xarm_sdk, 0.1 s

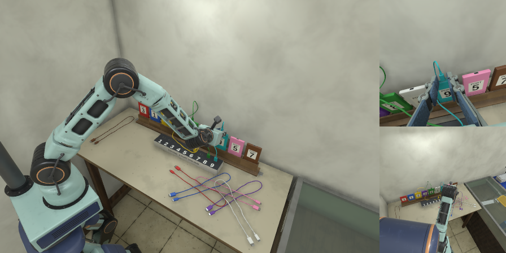R 695 -181 180, 86 19 -47, 22 -98 1, 23. Base. Camera -19 -635 865, 57 53 -62, 70 -72 3
arm.set_servo_cartesian([694.6, -181.0, 180.3, 178.3, -61.7, 14.1])
arm.set_gripper_position(142)
base.move(0.0, 0.0, 0.0)

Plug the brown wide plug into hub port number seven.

arm.set_servo_cartesian([694.9, -181.9, 180.9, 178.5, -61.7, 14.1])
base.move(0.1, -0.1, 0.0)
